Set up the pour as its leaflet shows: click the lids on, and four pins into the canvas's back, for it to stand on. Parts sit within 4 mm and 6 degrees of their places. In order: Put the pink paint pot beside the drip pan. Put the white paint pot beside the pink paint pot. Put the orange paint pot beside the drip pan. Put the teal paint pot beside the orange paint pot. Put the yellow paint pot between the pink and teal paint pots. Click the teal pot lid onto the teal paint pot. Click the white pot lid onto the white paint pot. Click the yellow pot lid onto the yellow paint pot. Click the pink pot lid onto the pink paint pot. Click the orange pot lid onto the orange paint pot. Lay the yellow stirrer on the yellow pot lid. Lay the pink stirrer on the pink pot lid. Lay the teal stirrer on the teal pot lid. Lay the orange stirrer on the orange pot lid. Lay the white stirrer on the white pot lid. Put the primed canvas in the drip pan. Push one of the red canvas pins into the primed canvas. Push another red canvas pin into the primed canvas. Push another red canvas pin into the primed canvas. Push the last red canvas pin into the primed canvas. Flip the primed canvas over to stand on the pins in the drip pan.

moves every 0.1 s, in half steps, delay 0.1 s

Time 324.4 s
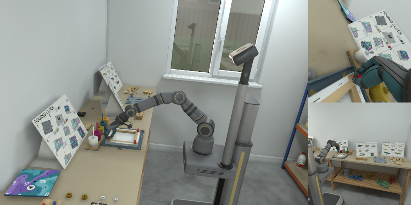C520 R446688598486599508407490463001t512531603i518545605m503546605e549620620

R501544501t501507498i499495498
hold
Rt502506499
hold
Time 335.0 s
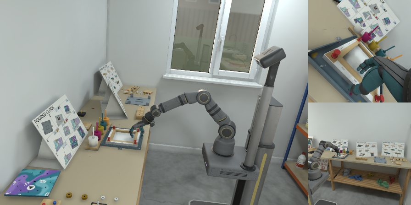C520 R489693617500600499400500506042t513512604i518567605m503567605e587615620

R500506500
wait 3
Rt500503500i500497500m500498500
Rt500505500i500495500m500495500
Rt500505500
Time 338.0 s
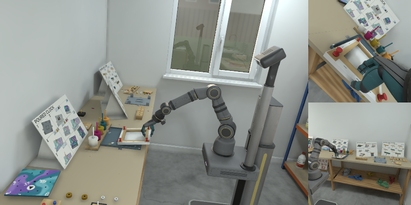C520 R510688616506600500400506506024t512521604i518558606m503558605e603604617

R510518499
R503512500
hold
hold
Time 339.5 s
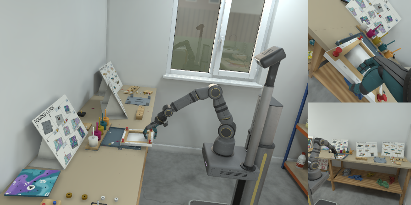C520 R512691616507600500400507506043t512512604i518568606m503567605e603604617

Ri500501500m500503500
Ri500497500
hold
Ri500497500
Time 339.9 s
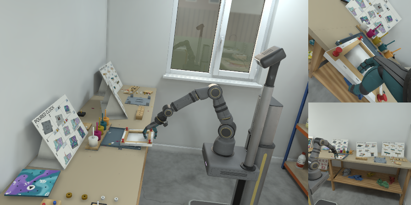C520 R512691616507600500400507506046t512511604i517570605m503570605e603604617

R500494500
R500488500
R501480501500500506500
R504480502502500517500m500498500
R508484503503502530500m500497500
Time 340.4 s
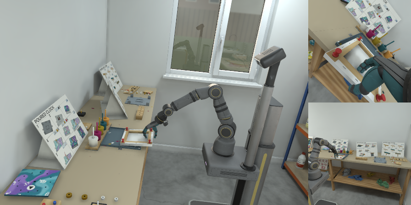C520 R512689616505600500400505506045t512511604i517568605m503570605e605603617

R510496502503502540500
R511504501503500543500
R513508499502498544500
R513506499502500544500
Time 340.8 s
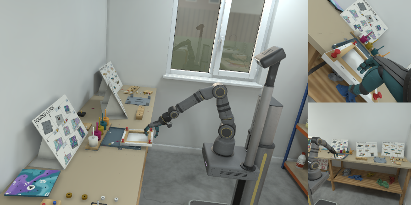C520 R512688616485599501401485506044t512511604i517568605m503568605e610601613

R513506502503500546500
R511508503503502546500
R510510505503500546500
R508510503503502546500
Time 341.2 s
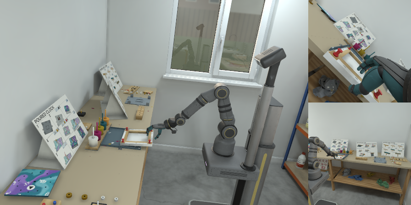C520 R514689616456590503411456506044t512511604i517568605m503568605e609600609

R507510502503500546500
R506508500503500546500
R503508500503500546500e431538492
R499508499503500546500
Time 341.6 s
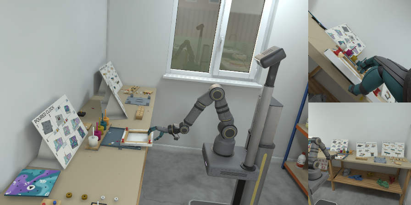C520 R515690616436576504424435505044t512511604i517568605m503568605e603603609

R497510500503500546500
R497510500503500546500
R497510500503500546500
R497510500502498544500
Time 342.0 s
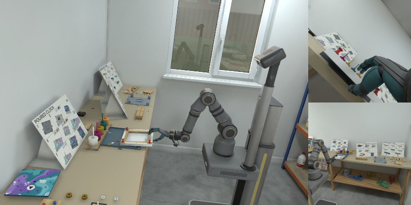C520 R514691616415553506447415503044t512511604i517568605m503568605e587615607

R497510500502498541500
R497508500501500534500
R497506500501500526500
R499502501501500516500
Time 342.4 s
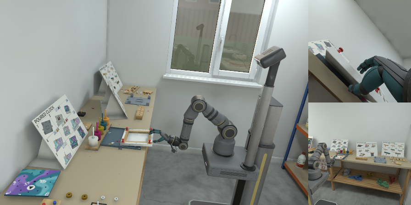C520 R514691616405532506468405502044t512511604i517568605m503568605e577626608

hold
R500500500500500503500
hold
hold
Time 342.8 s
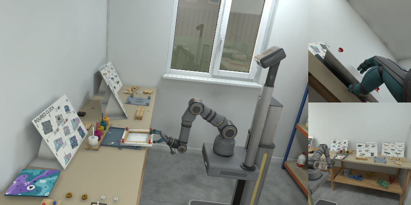C520 R513692616404527506473404502044t512511604i517568605m503568605e576628608

hold
Rt500503500i500497500m500497500
Rt500505500i500495500m500495500
Rm500495500
Rt500504500i500495500m500495500
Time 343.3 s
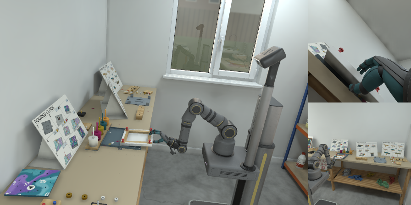C520 R513692616404527506473404502036t512515604i517564605m503564605e576628608

Rt500504500i500495500m500495500
Rt500504500m500495500
Rt500504500i500496500m500495500
Rt500504500i500496500m500495500
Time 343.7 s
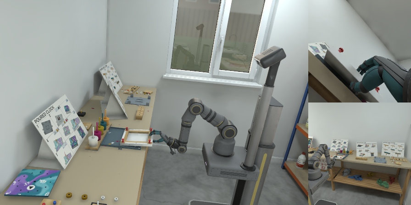C520 R513692616404527506473404502028t513518604i517559605m503558605e576628608

Rt500504500i500496500m500495500
Rt500504500i500496500m500495500
Rt500504500i500496500m500495500
Rt500504500i500496500m500495500
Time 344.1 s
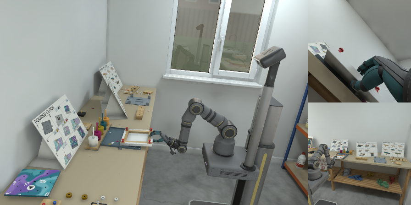C520 R513692616404527506473404502017t513523604i517554605m503552606e576628608

Rt500504500i500495500m500499500
Rt500499500i500495500m500500499
R499500501t500502500i500499500m500498499
Rt501510497i500495498m500494498
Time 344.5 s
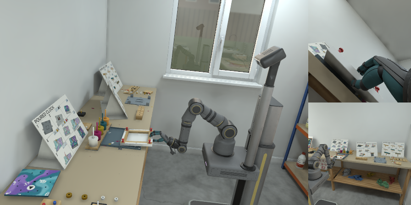C520 R513692616404527506473404502016t513523605i517551606m503552605e576628608

Rt502520494i500490496m500492498
Rt502524490i499486494m501491496
Rt502523491
Rt502523491m501490496
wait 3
R501472501500500497500
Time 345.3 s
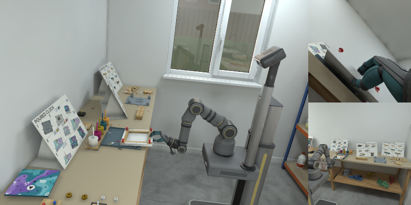C520 R513692616404527506474404502012t513526604i517550605m504550606e576628608

R501440501499500496500
R500408500498500491500
R496394501494502487500
R484380501490504480500
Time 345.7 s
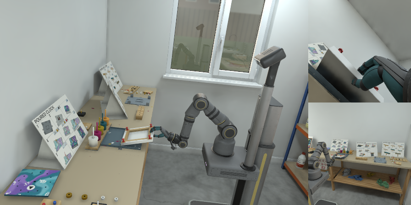C520 R513681616405530506470405502011t512526604i517550605m504551606e582619608

R476372503485506474500
R473376503481510469500
R477388502476514467500
R484408501472518469500t502520492i500485494m500489494
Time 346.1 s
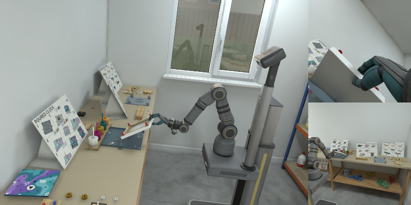C520 R509661617411546507455412513011t513527604i516551605m504551606e607602608

R489426499470522473500
R493442501467524475500
R494450500469526477500
R496454501469526477500
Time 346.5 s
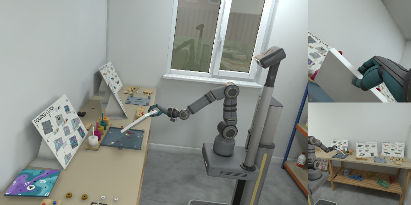C520 R508648617423564508443427538011t513527604i516551605m503550606e626597608

R494454500470526478500
R494458500469526480500
R494460500470528481500
R496468501470530481500
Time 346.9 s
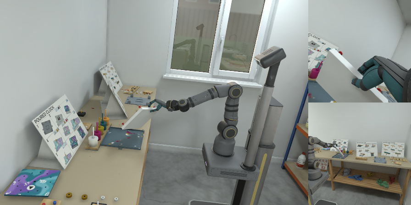C520 R507640616433574506443443559011t513527604i516551605m503550605e629597608

R497472503471532483500
R499480501473534484500
R500484500472534487500
R500492500474536489500
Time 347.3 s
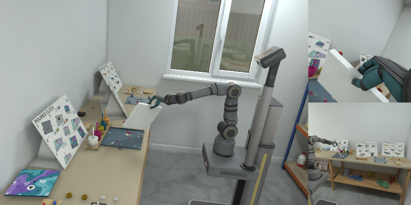C520 R507636616442581505452461578011t513527604i516551605m503550605e625597607

R501494501475538490500
R501496501475538490500
R500496500476538492500t500521492i501485494
R500496500476538492500
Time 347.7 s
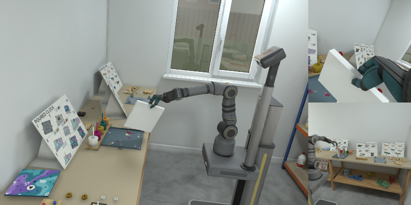C520 R507636616448585505467475591011t513527604i516551605m503550605e620597606

R500496500476540492500
R500496503476540494500
R500498503476540494500
R500498503476538497500
